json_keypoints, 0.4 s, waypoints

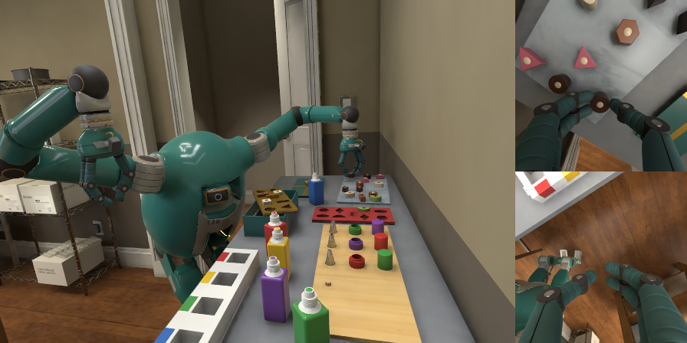R 332 -410 196, 0 0 -100, 11 -99 0, 12, tips 0 -15 145, 12 14 146, -12 14 147. L 354 509 42, 1 0 -100, -41 -91 0, 22, tips 0 20 145, 12 -19 146, -12 -19 146. Base. Camera 1017 -602 378, -72 65 -23, 68 73 -9
{"right": {"points": [331.2, -409.8, 316.2, 330.0, -394.2, 196.2, 333.4, -425.9, 196.3], "thumb": [0.0, -15.1, 144.9], "index": [11.5, 13.8, 146.2], "middle": [-11.5, 14.2, 146.7]}, "left": {"points": [353.4, 509.2, 161.5, 345.6, 489.7, 41.5, 362.7, 528.1, 41.5], "thumb": [0.0, 20.0, 145.4], "index": [11.5, -19.1, 146.0], "middle": [-11.5, -19.1, 146.4]}, "base": [0.0, 0.0, 0.000]}

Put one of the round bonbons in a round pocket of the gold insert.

{"right": {"points": [331.2, -409.9, 316.2, 330.0, -394.4, 196.2, 333.4, -425.8, 196.2], "index": [11.5, 13.9, 146.1], "middle": [-11.5, 14.4, 146.8]}, "left": {"points": [356.1, 483.4, 250.5, 351.4, 470.9, 130.5, 362.2, 495.2, 130.5], "thumb": [0.0, 15.9, 144.4], "index": [11.5, -16.4, 145.4], "middle": [-11.5, -15.6, 145.7]}, "base": [0.1, -0.1, 0.000]}
